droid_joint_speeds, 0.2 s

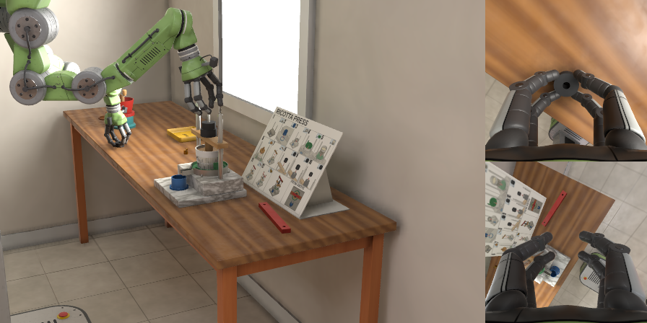R joints 27 -8 86 53 122 145 -113, 516 -421 1132, 30 -16 -94, -86 -47 -20, 40, tips 18 -28 147, 18 28 147, -18 28 146, -18 -27 146. L joints 39 28 22 28 23 -80 112, 517 556 778, 13 11 -99, 63 -77 0, 20, tips 19 18 147, 18 -18 146, -18 -15 146, -18 16 146. Torso joints 773. Base. Camera -228 -2110 1540, 43 85 -30, 89 -45 0

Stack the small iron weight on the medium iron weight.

[0.01, 0.00, 0.00, 0.00, 0.00, 0.00, 0.00, 0.68, 0.000, 0.000, 0.000, 0.000, 0.000, 0.000, 0.000, 0.000, 0.000, 0.000, 0.000, 0.000, 0.00, -0.22, 0.33, 0.14, 0.11, -0.31, 0.12, 0.96, 0.000, 0.000, 0.000, 0.000, 0.000, 0.000, 0.000, 0.000, 0.000, 0.000, 0.000, 0.000, 0.000, 0.000, 0.000, 0.00]
